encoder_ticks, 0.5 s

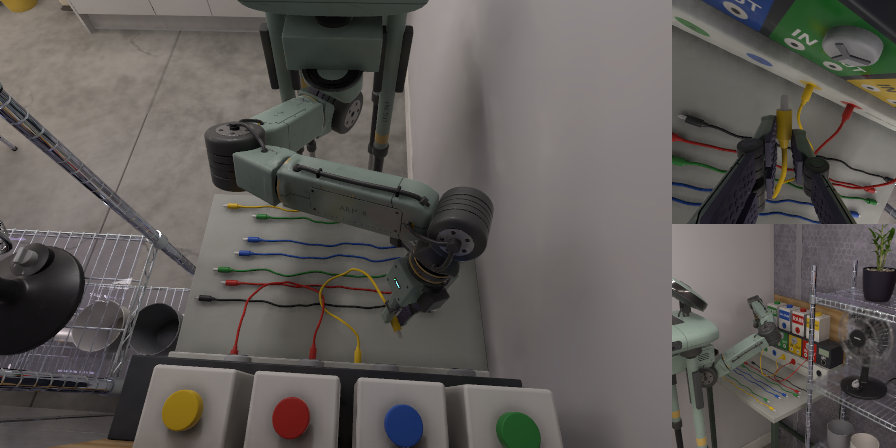R joints 31 117 -76 96 101 -106 42, 721 136 183, 24 -21 -95, 38 -88 29, 12. Torso joints 572. Base. Camera 865 54 802, -45 -4 -89, -6 100 -2
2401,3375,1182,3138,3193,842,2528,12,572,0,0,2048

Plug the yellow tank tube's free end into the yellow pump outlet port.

2485,3391,1166,3184,3177,807,2580,0,573,0,0,2048
